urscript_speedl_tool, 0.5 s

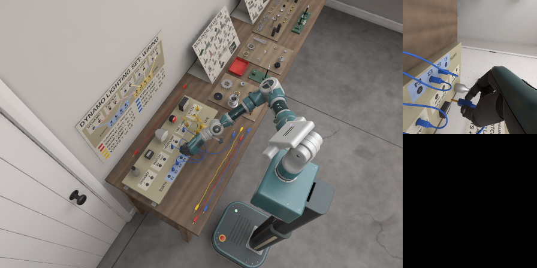R -72 1369 620, -79 58 18, -25 -4 -97, 1, tips 15 35 124, 16 58 125, 7 44 65, -10 42 58, -22 41 53. Base. Camera 1482, 2 89 46, 100 -2 0

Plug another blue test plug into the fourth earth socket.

speedl(in_tool([0.033, -0.015, 0.046, 0.00, 0.00, 0.00]), a=5)
rq_move(255)
set_thumb([0.000, 0.000, 0.000])
set_index([0.000, 0.000, 0.000])
set_middle([0.000, 0.000, 0.000])
set_ring([0.000, 0.000, 0.000])
set_little([0.000, 0.000, 0.000])
set_base([0.000, 0.000, 0.000])
